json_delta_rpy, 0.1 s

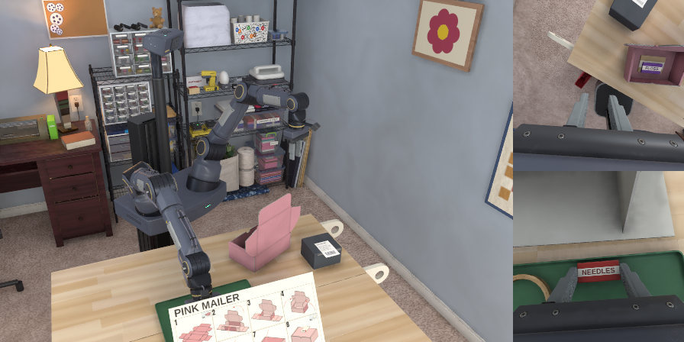R 731 -439 22, 45 -22 -87, -43 -90 0, 64. L 532 232 347, 0 0 -100, 0 -100 0, 30. Base. Camera 1508 -1100 1120, -59 66 -46, 74 67 1

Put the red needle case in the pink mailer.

{"right": {"position": {"x": -0.1, "y": 0.2, "z": 11.9}, "grip": 0.53}}
